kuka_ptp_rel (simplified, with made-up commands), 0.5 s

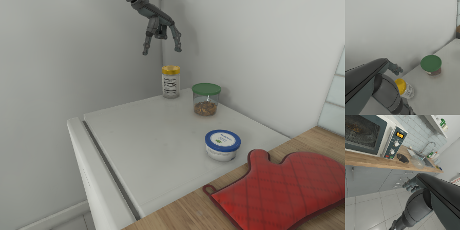R joints 28 47 96 43 -84 12, 688 -494 243, 0 0 -100, 100 0 0, 114, tips 18 -13 147, 25 124 148, 5 125 149, -15 125 145, -33 123 122. L joints -26 95 99 55 -43 68, 443 777 226, -1 -1 -100, -73 -68 2, 114, tips 18 13 147, 29 -124 148, 7 -125 149, -11 -48 78, -25 -46 71. Torso joints 883. Camera 661 -26 391, -19 86 -47, 98 22 -1

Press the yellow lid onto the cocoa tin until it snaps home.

R: PTP_REL {A1 -0.03, A2 0.03, A3 -0.02, A4 0.04, A5 0.05, A6 -0.02}
L: PTP_REL {A1 -0.42, A2 0.46, A3 0.59, A4 -0.37, A5 0.11, A6 1.02}
